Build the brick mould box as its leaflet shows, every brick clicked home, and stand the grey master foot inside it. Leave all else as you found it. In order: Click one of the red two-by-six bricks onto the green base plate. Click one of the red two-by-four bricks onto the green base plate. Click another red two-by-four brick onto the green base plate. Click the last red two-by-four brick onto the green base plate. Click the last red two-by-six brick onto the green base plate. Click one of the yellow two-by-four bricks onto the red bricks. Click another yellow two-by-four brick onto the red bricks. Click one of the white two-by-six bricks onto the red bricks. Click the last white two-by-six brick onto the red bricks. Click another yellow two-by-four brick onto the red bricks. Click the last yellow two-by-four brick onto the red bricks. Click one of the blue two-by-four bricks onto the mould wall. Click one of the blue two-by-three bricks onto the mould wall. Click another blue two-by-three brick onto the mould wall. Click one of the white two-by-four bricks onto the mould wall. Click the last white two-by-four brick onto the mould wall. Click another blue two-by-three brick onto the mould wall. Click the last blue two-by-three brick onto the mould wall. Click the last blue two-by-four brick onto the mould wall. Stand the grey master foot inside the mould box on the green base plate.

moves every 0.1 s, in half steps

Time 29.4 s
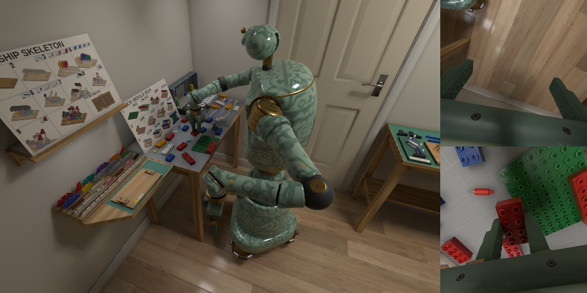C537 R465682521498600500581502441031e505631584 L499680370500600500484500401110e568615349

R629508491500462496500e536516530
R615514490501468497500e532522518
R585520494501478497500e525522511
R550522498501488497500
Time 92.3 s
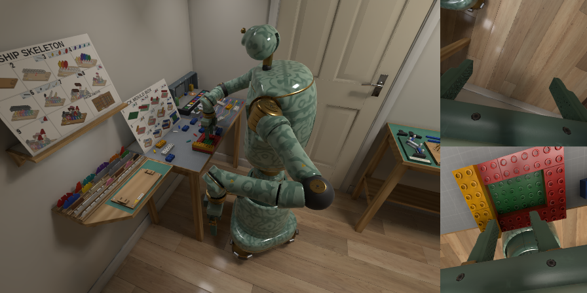C537 R485680507500600500535500594046e504638576 L499680370500600500484500401110e568615349

R515496628502508499500e577488606
R516500630502508499500e589486599
R515502631502510499500e596480592
R514502629502510499500e599474581
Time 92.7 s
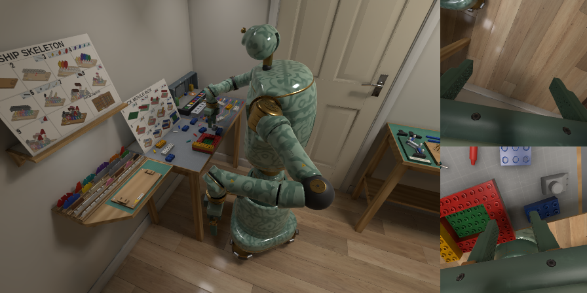C537 R488679539500600500543500591046e523635598 L499680370500600500484500401110e568615349

R514500629502510499500e600466571
R514500629502510499500
R515500628500512500500
R514500629500512500500
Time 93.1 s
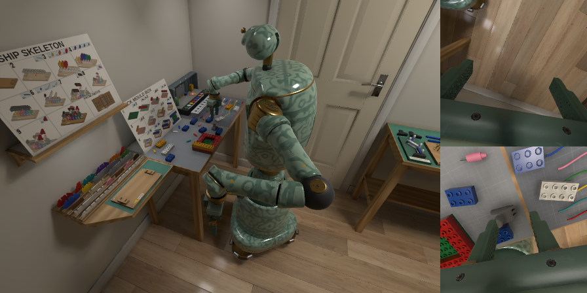C537 R491679567500600499550501586046e545625612 L499680370500600500484500401110e568615349

R513498627502510499500
R513498627502510499500
R514498629501510502500
R514498626501510502500
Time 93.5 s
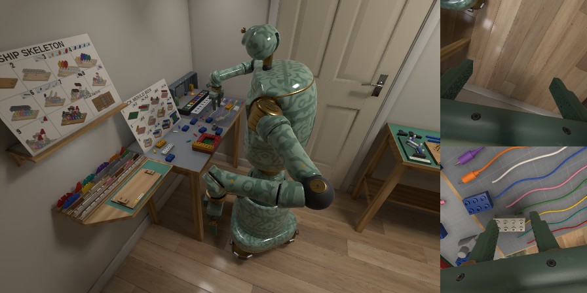C537 R494679596500600500557500582046e560611618 L499680370500600500484500401110e568615349

R514498629502510499500
R512500626500510500500
R512500626501510502500
R513498627503508501500
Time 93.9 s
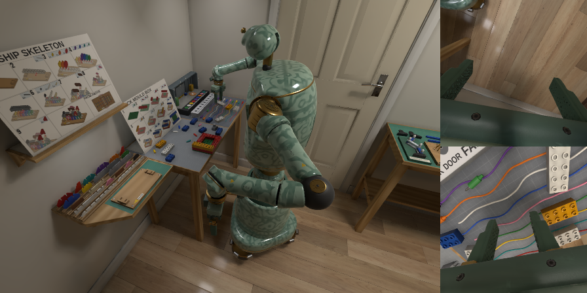C537 R496679621500600499562501578046e566603619 L499680370500600500484500401110e568615349

R514506622502508499500
R511522609500506500500
R508538581500504500500
R504546537
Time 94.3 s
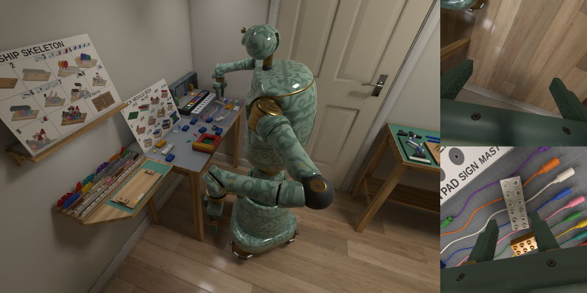C537 R499685645500600499566501575046e563608618 L499680370500600500484500401110e568615349

R500540507503502501500
R500522496
hold
hold
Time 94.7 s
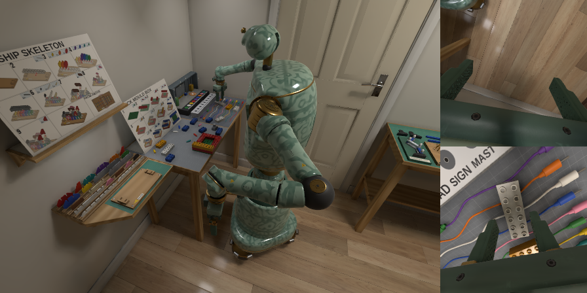C537 R499689645500600500567500574046e562611618 L499680370500600500484500401110e568615349

R500500500
R500504500
R500510500
R500520500
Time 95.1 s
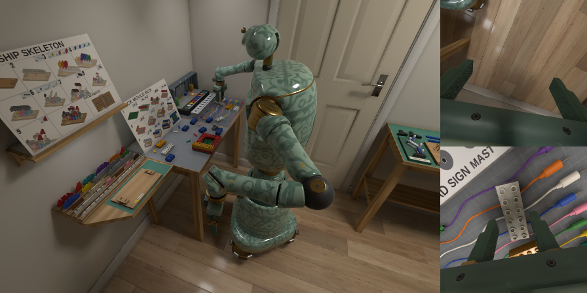C537 R499690645500600500567500574046e562611618 L499680370500600500484500401110e568615349

R498532501500502500500
R500532500
R501524502
R501512502
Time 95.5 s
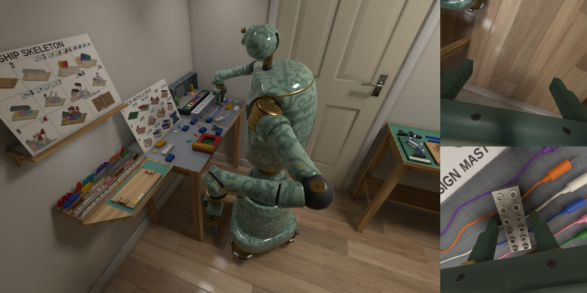C537 R499697646500600500568500574046e560615617 L499680370500600500484500401110e568615349

R500504500
hold
hold
R500498500500500500460
R500498500500500500460
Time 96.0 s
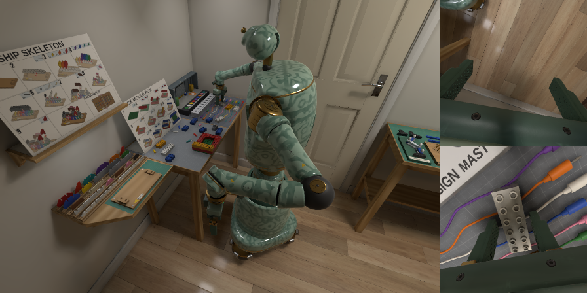C537 R499697646500600500568500574041e560615617 L499680370500600500484500401110e568615349

R500500500500500500460
hold
hold
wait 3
R500474496
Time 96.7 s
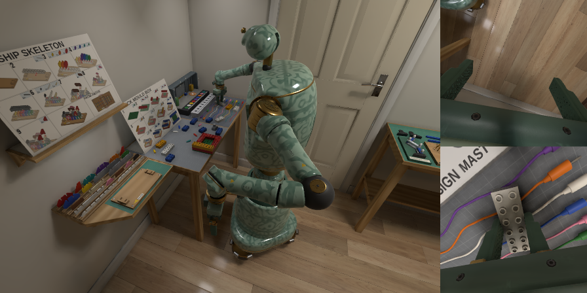C537 R499697645500600500567500574031e560616617 L499680370500600500484500401110e568615349

R501446486
R501424458500508500500
R497424425499516498500
R496446400499522498500
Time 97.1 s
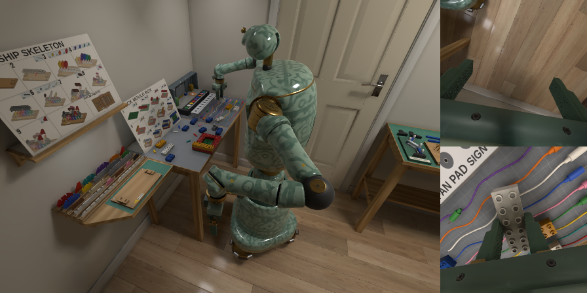C537 R498681634500600501573499568031e565605618 L499680370500600500484500401110e568615349

R496472384497526499500
R496490375497528499500
R496498372497532499500
R496502372498534501500
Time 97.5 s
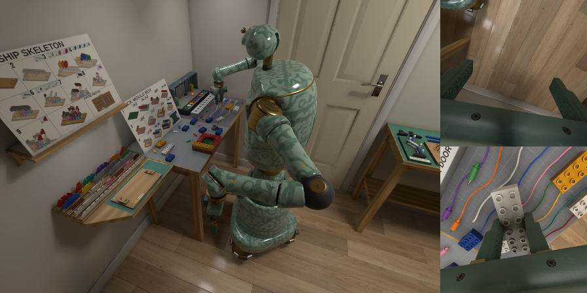C537 R497679607500600501587500550031e566603619 L499680370500600500484500401110e568615349

R495502373498534501500
R494502371497534499500
R493500374499536498500
R493500374500536500500e440564485
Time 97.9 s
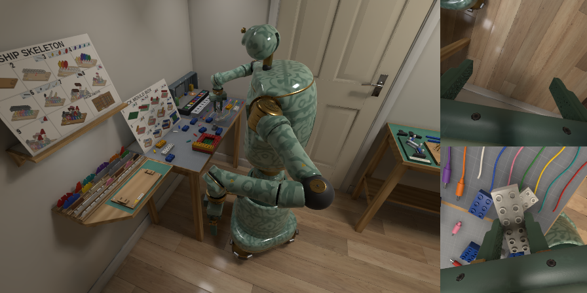C537 R496679579500600501597500525031e559615617 L499680370500600500484500401110e568615349

R494500376498536501500
R496500375497536499500
R496500375499536498500
R493500374500536500500
